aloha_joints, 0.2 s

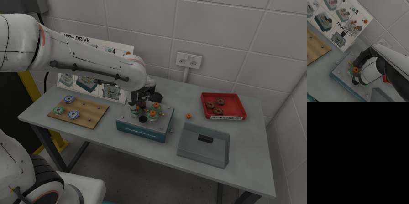R joints 29 -8 135 34 31 -72, 490 -142 133, -1 -1 -100, 100 3 -1, 29, tips 21 41 176, 33 91 178, 9 91 178, -14 57 93, -30 56 84. Torso joints 483. Base. Camera -69 -294 699, 72 10 -68, 18 -98 4
[0.504, -0.138, 2.350, 0.588, 0.541, -1.255, 0.21, 0.021, 0.041, 0.176, 0.033, 0.091, 0.178, 0.009, 0.091, 0.178, -0.014, 0.057, 0.093, -0.030, 0.056, 0.084, 0.483, 0.000, 0.000, 0.000]

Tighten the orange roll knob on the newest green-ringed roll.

[0.569, -0.070, 2.286, 0.644, 0.738, -1.629, 0.21, 0.021, 0.042, 0.176, 0.033, 0.091, 0.178, 0.009, 0.091, 0.178, -0.014, 0.057, 0.093, -0.030, 0.056, 0.084, 0.483, 0.000, 0.000, 0.000]
